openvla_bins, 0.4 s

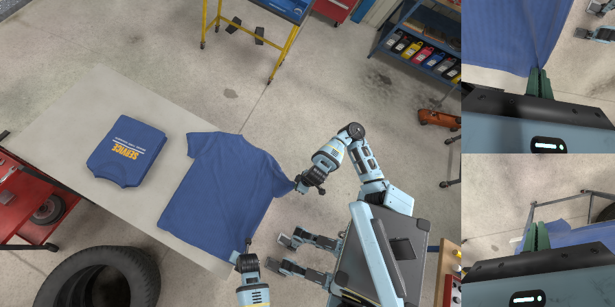R 345 174 1200, -15 37 92, -47 79 -40, 3. L 35 501 1076, -16 36 92, 88 48 -4, 3. Base. Camera 2043, 15 -38 -91

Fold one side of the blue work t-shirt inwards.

137 148 161 128 128 128 1 130 133 137 128 128 128 3 128 128 128
